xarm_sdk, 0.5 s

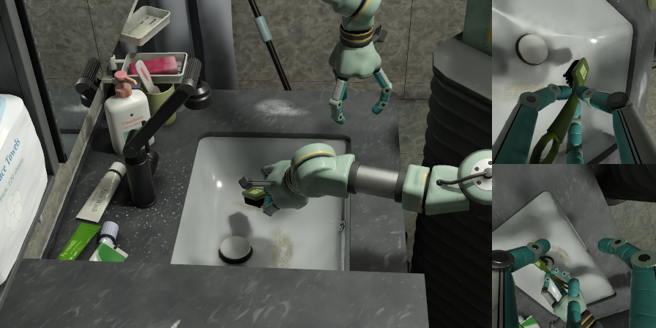R 332 -202 981, 0 0 -100, 30 96 0, 71, tips 0 -43 146, 38 22 147, -38 21 146. L 510 -241 834, -11 -66 -75, 1 -75 66, 8, tips 0 12 146, 11 -6 145, -11 -6 146. Camera 1240 669 1909, -45 -61 -65, -77 63 -6
right.set_servo_cartesian([331.7, -202.1, 981.0, -180.0, 0.2, 162.8])
right.set_gripper_position(426)
right.move_thumb(0.0, -43.5, 146.3)
right.move_index(38.3, 21.8, 146.8)
right.move_middle(-37.7, 21.4, 146.1)
left.set_servo_cartesian([510.5, -241.4, 834.0, 138.5, 4.8, -3.8])
left.set_gripper_position(50)
left.move_thumb(0.0, 11.6, 146.3)
left.move_index(10.8, -6.1, 145.4)
left.move_middle(-11.2, -5.7, 145.6)

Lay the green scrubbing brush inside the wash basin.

right.set_servo_cartesian([331.7, -201.4, 980.6, -180.0, 0.2, 162.8])
right.set_gripper_position(428)
right.move_thumb(0.0, -43.6, 146.3)
right.move_index(38.3, 21.7, 146.9)
right.move_middle(-37.8, 21.5, 146.1)
left.set_servo_cartesian([522.3, -224.9, 765.4, 138.5, 4.1, -5.5])
left.set_gripper_position(0)
left.move_thumb(0.0, -4.6, 137.2)
left.move_index(-6.3, 4.4, 134.5)
left.move_middle(6.8, 5.3, 133.5)
